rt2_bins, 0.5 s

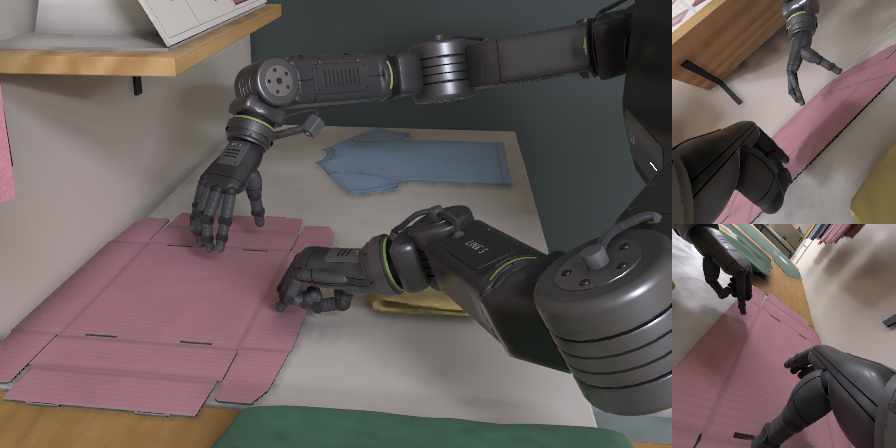R 621 4 45, 0 2 -100, 34 94 2, 81, tips 12 -11 103, 18 89 104, 3 90 105, -11 90 102, -24 88 86. L 515 152 13, 49 -9 -87, -86 15 -49, 0, tips 18 -37 68, 12 -59 108, 5 -37 62, -8 -33 56, -19 -32 50. Base. Camera 360 925 429, 13 -92 -37, -99 -14 -1

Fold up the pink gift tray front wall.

0 127 128 129 128 128 128 0 128 128 128 128 128 128 128 128 128 128 128 128 128 128 128 128 128 133 128 122 128 255 128 128 128 131 145 126 128 128 128 128 128 128 128 128 128 128 128 128
